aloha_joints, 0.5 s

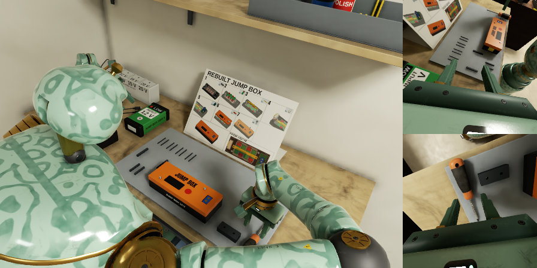R joints 121 50 -122 117 -108 82 -142, 438 -235 83, -1 1 -100, -2 100 1, 46. L joints 34 46 23 93 161 -150 -172, 454 401 202, 25 -77 -58, -95 -30 0, 54. Torso joints 285. Base. Camera -56 -440 804, 59 52 -61, 69 -72 5
[0.596, 0.803, 0.404, 1.630, 2.804, -2.618, -2.997, 0.49, 2.105, 0.875, -2.137, 2.048, -1.878, 1.438, -2.485, 0.42, 0.285, 0.000, 0.000, 0.000]

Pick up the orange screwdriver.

[0.596, 0.803, 0.403, 1.630, 2.804, -2.618, -2.997, 0.49, 2.064, 0.880, -2.161, 2.034, -1.905, 1.393, -2.572, 0.42, 0.285, 0.000, 0.000, 0.000]
